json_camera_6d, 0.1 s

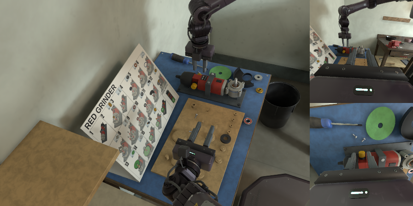R 195 -151 1191, 12 65 75, 89 25 -37, 32. L 150 77 823, 43 -71 55, 90 26 -36, 30. Base. Camera 898, -12 -65 -75
{"right": {"position": [0.195, -0.151, 1.191], "rotation": [0.432, -0.712, 0.553, 0.894, 0.255, -0.369], "gripper": 0.032}, "left": {"position": [0.150, 0.077, 0.823], "rotation": [-0.117, -0.651, -0.750, 0.895, 0.258, -0.364], "gripper": 0.030}, "base": [0.000, 0.000, 0.000]}

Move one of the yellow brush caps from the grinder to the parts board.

{"right": {"position": [0.197, -0.134, 1.211], "rotation": [0.428, -0.714, 0.554, 0.896, 0.254, -0.365], "gripper": 0.032}, "left": {"position": [0.150, 0.077, 0.823], "rotation": [-0.116, -0.650, -0.751, 0.895, 0.259, -0.363], "gripper": 0.030}, "base": [0.000, 0.000, 0.000]}
